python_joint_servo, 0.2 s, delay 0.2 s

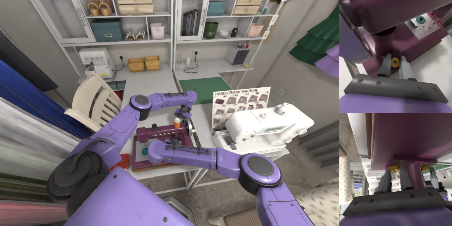R joints 79 -19 72 85 -5 131 -101, 404 140 124, 69 -24 -68, 32 95 -1, 25. L joints 83 22 72 50 -4 -144 84, 494 215 123, -71 0 -71, 0 100 0, 25. Torso joints 765. Base. Camera 117 42 720, 58 35 -74, 52 -85 0
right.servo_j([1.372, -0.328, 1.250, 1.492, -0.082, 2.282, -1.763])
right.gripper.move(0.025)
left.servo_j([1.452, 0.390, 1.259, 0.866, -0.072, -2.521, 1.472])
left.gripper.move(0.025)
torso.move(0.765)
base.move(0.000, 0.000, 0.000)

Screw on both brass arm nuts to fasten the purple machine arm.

right.servo_j([1.356, 0.055, 1.270, 1.928, -0.090, 1.685, -1.947])
right.gripper.move(0.049)
left.servo_j([1.441, 0.723, 1.338, 1.147, -0.181, -1.970, 1.694])
left.gripper.move(0.049)
torso.move(0.764)
base.move(0.000, 0.000, -0.001)
